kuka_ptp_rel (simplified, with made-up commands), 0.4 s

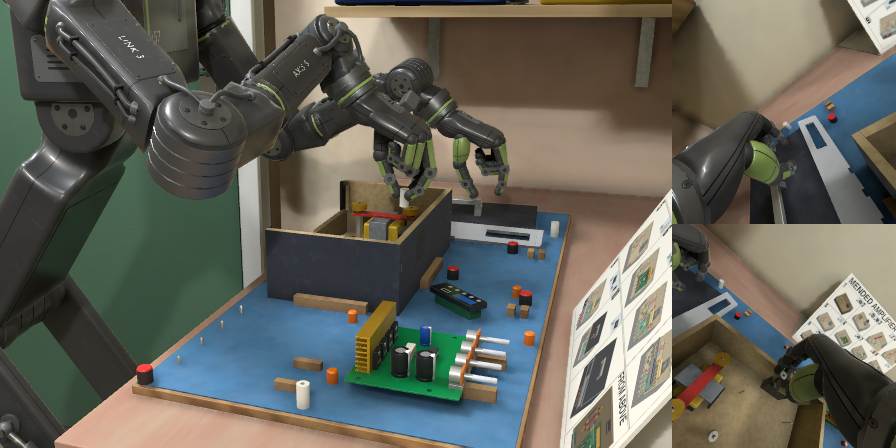R joints 51 30 -64 119 23 -99 73, 462 -87 139, 2 1 -100, 99 -10 2, 4, tips 15 38 124, 23 55 125, 6 57 125, -10 43 56, -22 42 51. L joints 27 13 -21 95 11 -69 14, 583 142 86, 17 -3 -98, -97 16 -17, 13, tips 15 -27 124, 15 -67 125, 7 -43 74, -10 -40 66, -21 -39 60. Torso joints 444. Base. Camera 532 -1081 390, -16 94 -29, 99 16 -1

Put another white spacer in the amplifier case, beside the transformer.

R: PTP_REL {A1 -4.80, A2 -3.36, A3 -4.89, A4 -1.67, A5 -7.55, A6 1.13, A7 4.14}
R: GRIP(0.0)
